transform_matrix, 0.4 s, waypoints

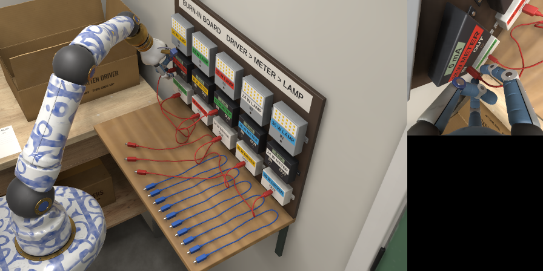R 615 302 160, 55 1 -84, -84 0 -55, 29, tips 0 29 102, 17 10 147, -17 10 146. Base. Camera 25 -831 1053, 40 61 -68, 85 -53 2
matrix: 0.003 -0.836 0.549 0.615 -1.000 0.000 0.006 0.302 -0.005 -0.549 -0.836 0.160; gripper: 0.029; thumb: 0.000 0.029 0.102; index: 0.017 0.010 0.147; middle: -0.017 0.010 0.146
base: 0.000 0.000 0.000

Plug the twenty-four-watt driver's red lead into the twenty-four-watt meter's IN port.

matrix: -0.042 -0.867 0.497 0.575 -0.998 0.063 0.025 0.289 -0.053 -0.495 -0.867 0.186
